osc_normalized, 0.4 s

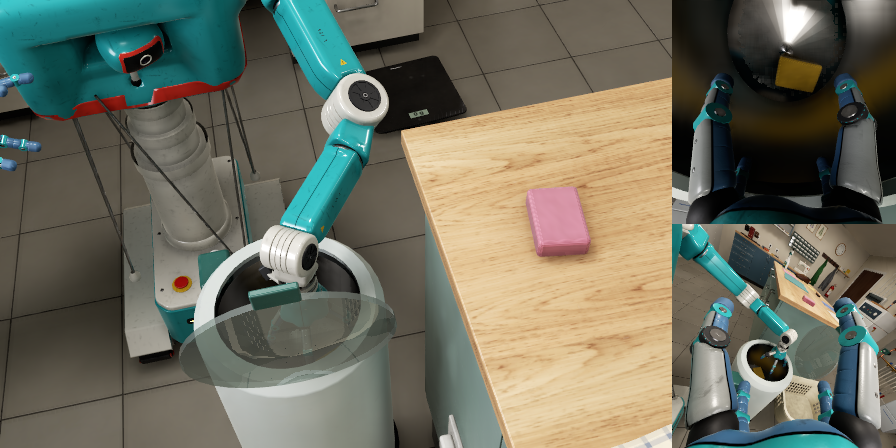R 397 -120 984, 17 98 -12, 95 -20 -25, 126, tips 0 -73 123, 72 0 123, 0 72 123, -72 0 123. L 596 233 576, 10 4 -99, -98 17 -9, 126, tips 0 73 123, 73 0 124, 0 -67 121, -70 0 122. Camera 1293 242 1702, -64 5 -77, 18 98 -9

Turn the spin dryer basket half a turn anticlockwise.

[0.000, 0.000, 0.000, 0.000, 0.000, 0.000, -1.00, 0.000, 0.000, 0.000, 0.000, 0.000, 0.000, 0.000, 0.000, 0.000, 0.000, 0.000, 0.000, -0.057, 0.063, -0.001, -0.006, -0.002, 0.355, -1.00, 0.000, 0.000, 0.000, 0.000, 0.000, 0.000, 0.000, -0.021, 0.003, -0.014, 0.000, -0.002]
